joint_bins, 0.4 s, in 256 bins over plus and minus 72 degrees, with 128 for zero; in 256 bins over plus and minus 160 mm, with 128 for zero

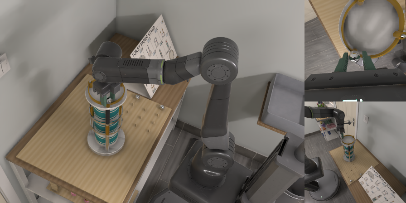R joints -21 22 82 0 75 -153, 506 101 1150, 0 0 -100, -11 -99 0, 37. Torso joints 515. Base. Camera 39 702 2066, 27 -58 -76, -83 -54 11

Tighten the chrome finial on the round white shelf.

128 128 128 127 127 107 0 128 128 128 128
